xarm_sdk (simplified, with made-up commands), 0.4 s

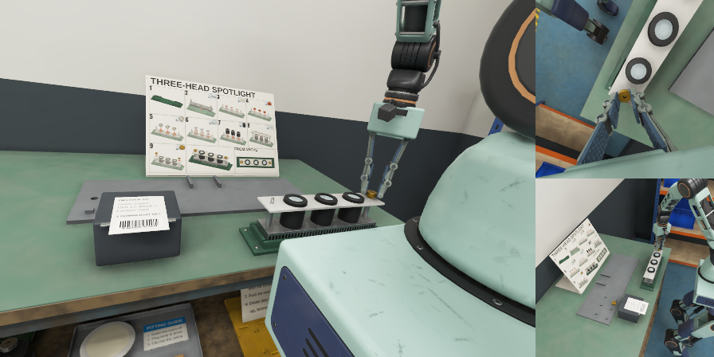R 359 -233 113, 0 0 -100, 73 69 0, 22. Base. Camera -36 254 291, 83 -45 -33, -42 -90 15
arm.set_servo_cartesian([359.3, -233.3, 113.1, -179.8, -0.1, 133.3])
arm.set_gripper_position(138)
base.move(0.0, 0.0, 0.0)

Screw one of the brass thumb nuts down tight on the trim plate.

arm.set_servo_cartesian([359.3, -233.3, 113.1, -179.5, -0.2, 170.2])
arm.set_gripper_position(225)
base.move(0.0, -0.1, 0.0)
